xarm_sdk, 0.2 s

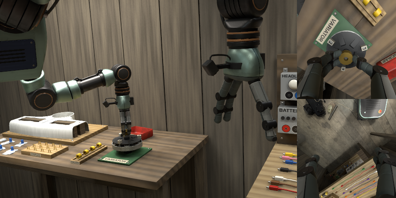R 448 -431 1121, 0 0 -100, 0 100 0, 126, tips 0 -75 146, 12 74 147, -12 74 147. L 463 363 906, 0 -1 -100, 24 97 -1, 23, tips 0 21 145, 12 -19 146, -12 -20 147. Base. Camera 28 -981 1323, 37 91 -21, 92 -39 -7
right.set_servo_cartesian([447.8, -431.2, 1120.7, 179.9, -0.1, -180.0])
right.set_gripper_position(850)
right.move_thumb(0.0, -74.9, 145.6)
right.move_index(11.5, 73.6, 146.7)
right.move_middle(-11.5, 73.6, 146.7)
left.set_servo_cartesian([463.4, 363.4, 905.5, -179.7, 0.0, 165.9])
left.set_gripper_position(157)
left.move_thumb(0.0, 21.1, 145.0)
left.move_index(11.5, -18.6, 146.4)
left.move_middle(-11.5, -19.9, 146.7)
base.move(0.0, 0.0, 0.0)

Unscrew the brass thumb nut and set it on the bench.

right.set_servo_cartesian([447.3, -431.1, 1120.8, 179.9, 0.0, -180.0])
left.set_servo_cartesian([462.8, 364.1, 907.7, -179.9, 0.0, 194.2])
left.set_gripper_position(59)
left.move_thumb(0.0, -5.4, 132.2)
left.move_index(11.5, 1.3, 137.5)
left.move_middle(-11.5, 2.1, 137.7)
base.move(-0.1, 0.0, 0.0)
